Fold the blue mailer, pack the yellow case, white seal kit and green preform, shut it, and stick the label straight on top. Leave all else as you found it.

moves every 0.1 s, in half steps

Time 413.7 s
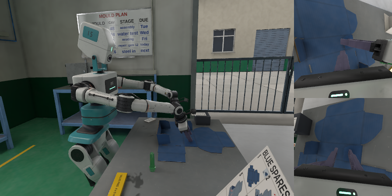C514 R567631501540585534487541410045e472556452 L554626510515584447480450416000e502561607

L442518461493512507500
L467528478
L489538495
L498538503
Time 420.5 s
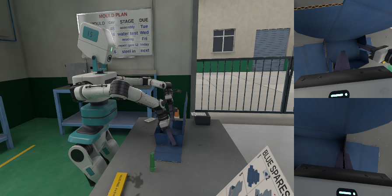C514 R539634486535593492479500402002e468538444 L544613534509586450480453414000e498554631

L521510615529492510500
L521512615529492510500
R496526499 L520514617529490510500
L520512617530490508500
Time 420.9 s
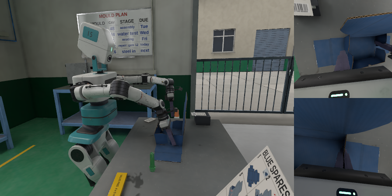C514 R539634486535593492479500402002e468538444 L547615560506595470489471405000e496549637

L520512617530490508500
L521514615529490510500
L519526607528492509500
L515540592524492507500
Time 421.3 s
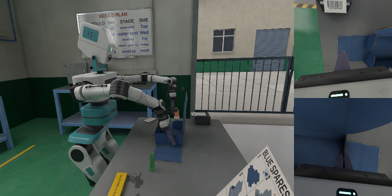C514 R539634486535593493479500402002e468538444 L551618584501600491497491400000e494547640

L510554560517496504500
L506562523e504516493
L505560503
L503550499
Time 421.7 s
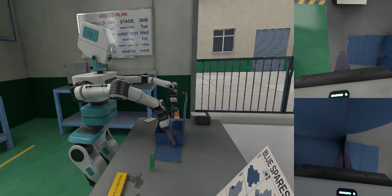C514 R539634486535593493479500402002e468537444 L552630592500600498499498400000e495551639

L501530498500498500500
hold
hold
hold
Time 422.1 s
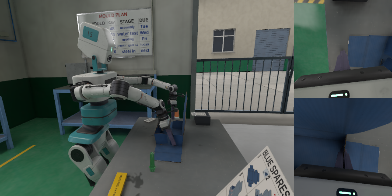C514 R539634486535593493479500402002e468537444 L552633592500600498500498400000e495552639

L499516497
L494530494500498500500
L495526489
L498512489
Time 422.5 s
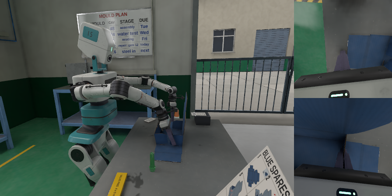C514 R539634486535593493479500402002e468537444 L551637591500600498501498400000e495554639

L500504486
L500504483
L500500486499500502500
L501494488494500501500
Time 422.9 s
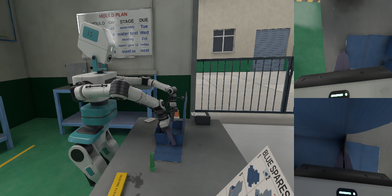C514 R539634486535593492479500402002e468538444 L551637590500600498501498400000e495554638

L502488489489500502500
L501484491486500503500
L501484491485500504500
L502482489483500503500
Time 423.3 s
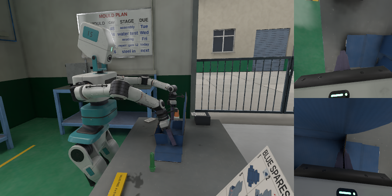C514 R539634486535593492479500402002e468538444 L550634589498599490501490401000e494554640

L502478489482500502500
L501476488481500504500
L502474487478500504500
L501474484478500504500
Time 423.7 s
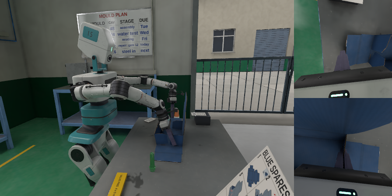C514 R539634486535593492479500402002e468538444 L550628588495597476501476403000e492554644

L499470473479500505500
L495464461483500503500
L494466452
L493472447496502499500
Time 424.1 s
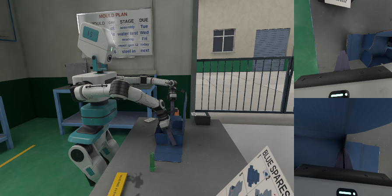C514 R539634486535593492479500402002e468538444 L549621581494594467501467406000e491553645

L491480441501508498500
L493494442505510496500
L495524458507506497500
L498554482508502498500e512506479
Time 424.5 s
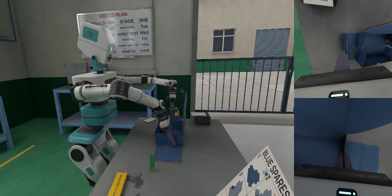C514 R539634486535593492479500402002e468538444 L547622571494596471496471404000e494552640

L502568494508500498500e510514482
Re506508506 L502560497508500498500
L500526493506502499500
L498488482501504498500
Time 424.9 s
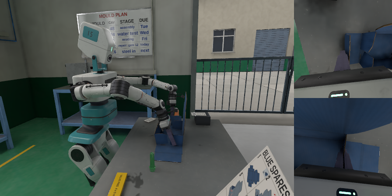C514 R539634486535593492478500402002e468537444 L547630571495597477495476403000e496554637

L497464469499506497500
L495456461498506499500
L495456451498508499500
L493458439499510497500
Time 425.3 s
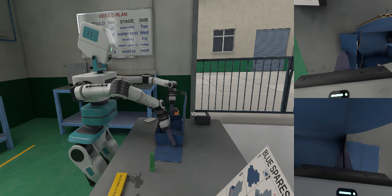C514 R539634486535593492479500402002e468537444 L545620562495597477489476403000e497550633

L491462431501512496500
L490472428502512497500
L491484431508510496500
L491494441515506496500
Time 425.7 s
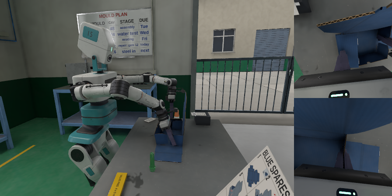C514 R539634486535593492479500402002e468537444 L543615548497598482481481404000e501547623

L496508463522502496500
L500520486528500495500
L502528497528500495500
L503530499525500495500
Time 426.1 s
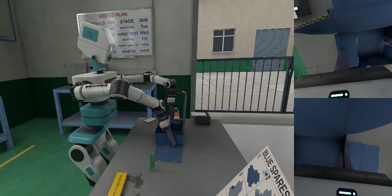C514 R539634486535593492479500402002e468537444 L542616544501600501480501402000e503544609

hold
L504526508
L505510511496500502500
L503496509492500504540
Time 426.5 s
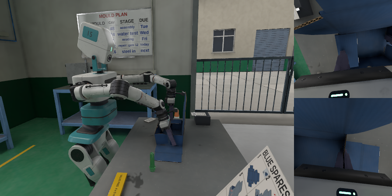C514 R539634486535593492479500402002e468537444 L542616545501600502480502402000e503543607

L501492496493500503540
L498496482497500501540
L500502483500500500540
L502502494500500500535
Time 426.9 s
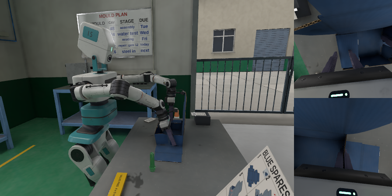C514 R539634486535593492479500402002e468537444 L542615543500600500480500402058e503543607

hold
hold
hold
L502520497500500500497
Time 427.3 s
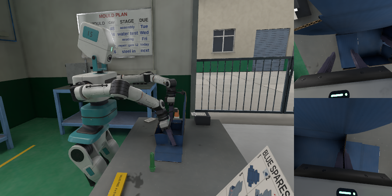C514 R539634486535593492479500402002e468537444 L542615543500600500480500402064e503543607

L501536496500500500486
L501546496
L501548498500500500475
L502556501
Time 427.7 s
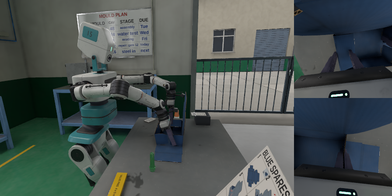C514 R539634486535594493479500402002e468537445 L542619541501600498480498402048e503546606

L504568515505498503479
L505580518
L505590521506500502471
R507508500501500503500 L508508498501500503500
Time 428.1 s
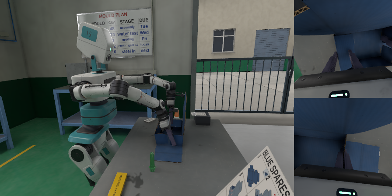C514 R539634486535593493479500402002e469538445 L542620541500600495480495402047e503547608

hold
R504508498 L507510497504500498510
L498512499504500498505
hold
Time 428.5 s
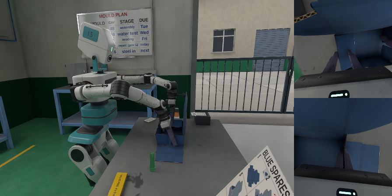C514 R540634486535593492478500402002e468537445 L543620541499600495481495402054e503546607

hold
hold
hold
hold
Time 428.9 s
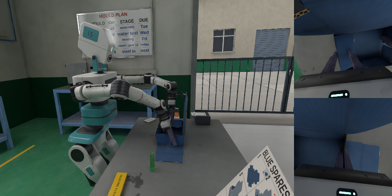C514 R540634485534594492479500402002e468537445 L543620541499600496481496402048e503546607

hold
hold
hold
hold
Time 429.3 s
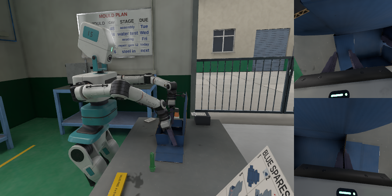C514 R540634485534594492479500402002e468537445 L543620541500600496481496402048e503546607

R495514504 L501508510506500499493
R495520504 L500510517510500499486
R492524504 L500518517
R491526503 L499526512504500501481
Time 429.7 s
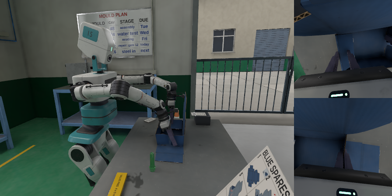C514 R540635486537593492478500402002e468537445 L543621543500600500481500402030e503546606

R491526503 L502528508
L502528508502502501495
L502532508
L502538508
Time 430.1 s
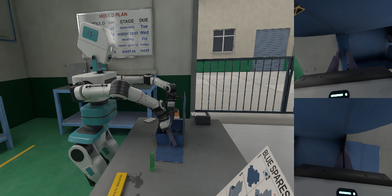C514 R540635486537593492478500402002e468538445 L543624543501600499481500402028e503548607

L502538508
L502530508504500501496
L502528508
hold
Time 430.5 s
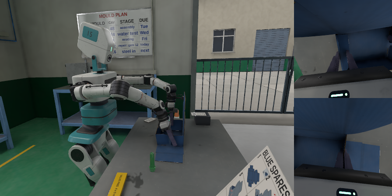C514 R540635486537593492478500402002e468538445 L543625544501600499481500402027e503548607

hold
hold
hold
hold
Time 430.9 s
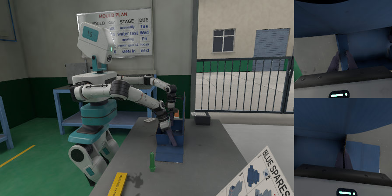C514 R540635486537593492478500402002e468538445 L543625544501600499481500402026e503549607

hold
hold
hold
hold
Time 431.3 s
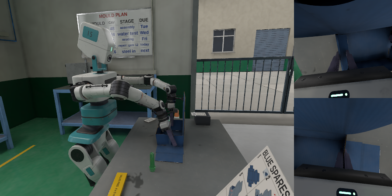C514 R540635486537593492478500402002e468538444 L543626544501600500481500402026e503549607

L501516506503500502500
hold
L501514506
L501514506
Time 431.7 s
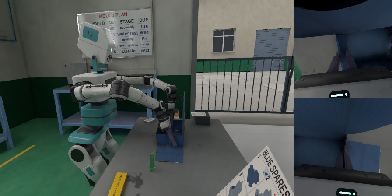C514 R540635486537593492478500402002e468538444 L543626544501600500481500402025e503549607

L501520503
L501526503503500502495
L501534503
L501536503502500501490
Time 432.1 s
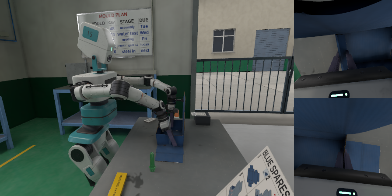C514 R540635486537593492478500402002e468538445 L543629544500600500482500402021e503550606

L501534503
hold
L499524502
L501516503
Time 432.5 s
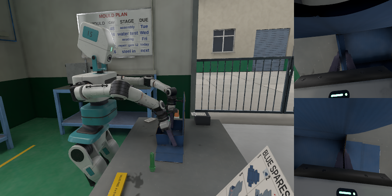C514 R540635486537593492478500402002e468538445 L543630544500600500482500402019e503551607

L499512504504500501507
L501508506504500501490
hold
hold
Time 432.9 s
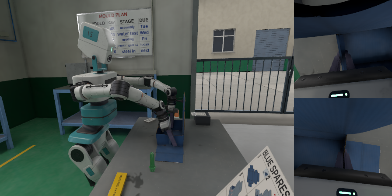C514 R540635486537593492478500402002e468538444 L543630545500600500482500402018e503551607

hold
hold
hold
hold
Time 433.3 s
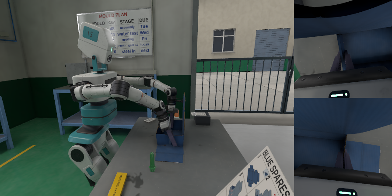C514 R540635486536593492478500402002e468538444 L543631546500600501482501402011e503551607

L500506500502502501493
hold
L499504497
L499506497
L499512497502500501497
L501522498
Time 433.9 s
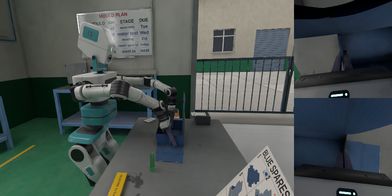C514 R540635486536593492478500402002e468538444 L543631546500600501481501402009e503551607

L500532500
L500542500
L500550500502500501504
L498552499
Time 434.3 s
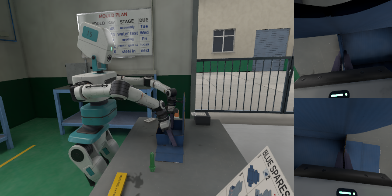C514 R540635486536593492478500402002e469538445 L543632546501600501482501402009e503552607

L497546501
L497536501
L497524501
L497510501
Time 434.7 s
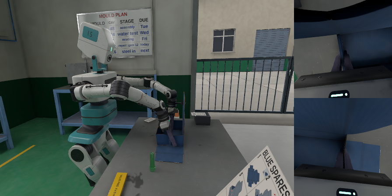C514 R540635486535593492478500402002e468538445 L543635545501600500482500402009e503553607

L497508501
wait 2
R496516502501498503518 L498512499502502501510
R495510504 L498516499503502499508
R495508504
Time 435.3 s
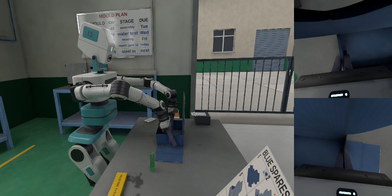C514 R539635486535593492478500402009e468538445 L543635545501600500481501402009e503553607

hold
L499516502
R497500501 L503504502501500498497
R488464504
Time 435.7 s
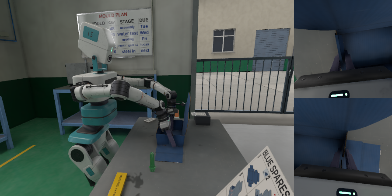C514 R538635486534594492479500402020e468538444 L543636545501600501481501402015e503554607

R479420505 L502504504503500499497
R474400507
R473404511503502499497
R475420534517510497500e473458482 L502504501503500499497
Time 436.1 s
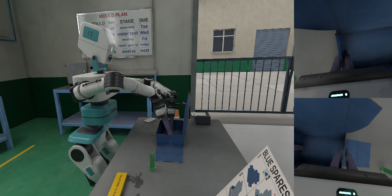C514 R533614489536593494478503403018e463527440 L543636545501600501481501402013e503554607

R479442560532520495500
R485470576541524494497
R490490583546526492500
R495498586548528489497
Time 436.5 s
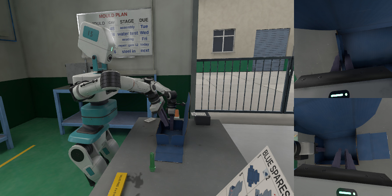C514 R530608505542589516461533414011e460526436 L543636545501600501481501402012e503554607

R496498584548528489500
R495498583547526491497
R496496582548528489500 L500504500501500498497
R498498585548528489497
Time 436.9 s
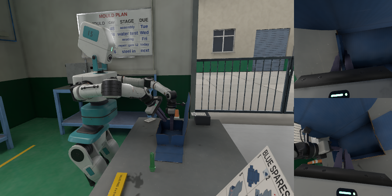C514 R529607524554576535450563441000e460534435 L543636545501600501481501402012e503554607

R497498590547526491500e519568511
R502502593535518495500
R508508592522512496500
R511518573
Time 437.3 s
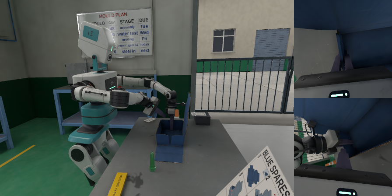C514 R529608544562565544446576463000e467548441 L543636545501600500481501402010e503554607

R509526547
R506532523
R501538506
R499538497
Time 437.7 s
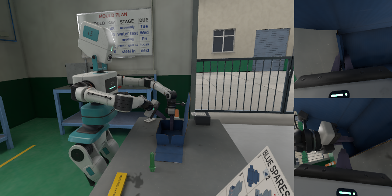C514 R530615548562565544447576464000e470554447 L543636545501600501481501402010e503554607

R501534496e499518502
R500544493e499518502 L500504500
R498554492e497524501
R499562490e498526503
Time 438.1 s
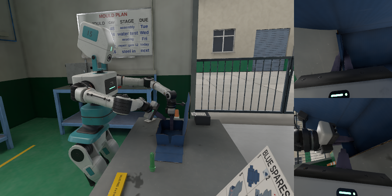C514 R530615548565561546450579465000e469557446 L543636546502600501481501402010e503554607

R498566489e500524507 L500504500502500501497
R498570489e502520508 L500504500502500501507
R499572487e504518512
Re505512513
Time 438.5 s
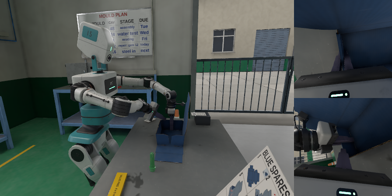C514 R530616548566559547452581466000e468559445 L543636546502600500481501402009e503554607

R499568490
R500548493
R501524496
R501496498
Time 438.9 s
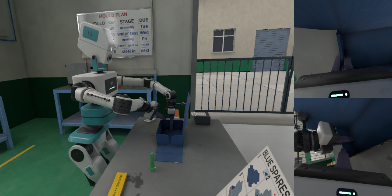C514 R530615548564562546449578465000e469557446 L543636546502600500481501402009e503554607

R501474498
R500472500
hold
R500498500
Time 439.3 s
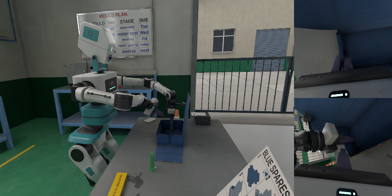C514 R530611548562565544446576464000e470552447 L543636546502600500481501402009e503554607

hold
hold
hold
R504516501
R504532501500502500500
